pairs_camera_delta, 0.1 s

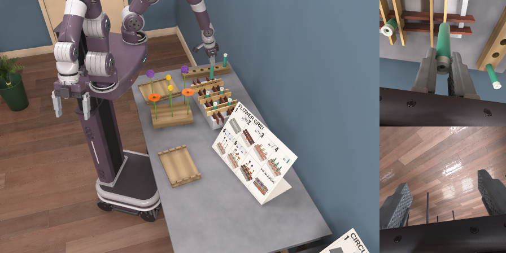R -418 -44 1241, -5 90 44, 99 9 -8, 94. L 130 -371 2013, 16 65 75, -24 -71 66, 20. Base. Camera 1442, 0 -69 -72

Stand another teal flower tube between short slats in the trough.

R: position x=+0 y=+0 z=+0 rotation rx=+0.1 ry=+0.1 rz=-0.1 | L: position x=-2 y=+11 z=-9 rotation rx=-0.5 ry=+1.4 rz=+1.5 grip=-9 | base forward=+0 left=+0 turn_left=+0.0
